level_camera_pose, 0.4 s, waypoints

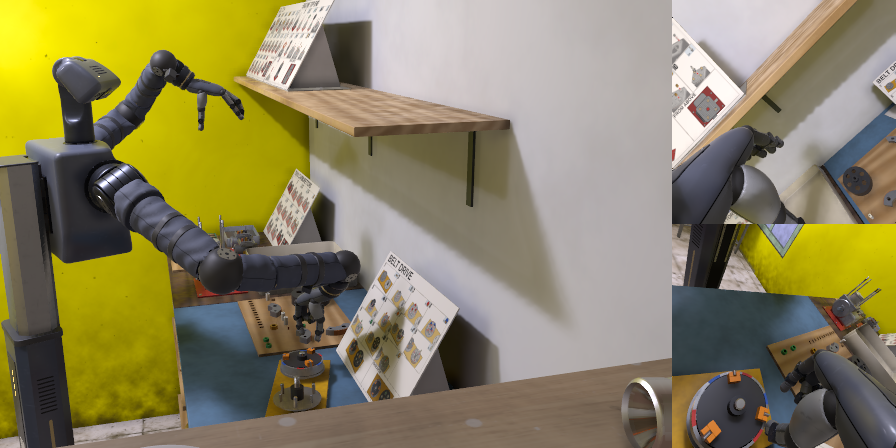R -74 708 1632, -1 100 2, -72 -2 69, 23, tips 15 20 125, 15 73 125, 6 43 73, -10 41 65, -21 40 59. L -332 236 2053, 23 97 10, -96 24 -12, 96, tips 15 12 123, 21 -106 124, 4 -106 125, -13 -107 122, -28 -104 102. Camera 1609, 0 26 97, 100 1 0
R481677658499600502428498569023t500500500i500500500m500500500r500500500l500500500 L417559763523597510404524488096t500500500i500500500m500500500r500500500l500500500

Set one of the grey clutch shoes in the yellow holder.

R480674663501600500465501594023t500499500m500500501r500499500l500499501
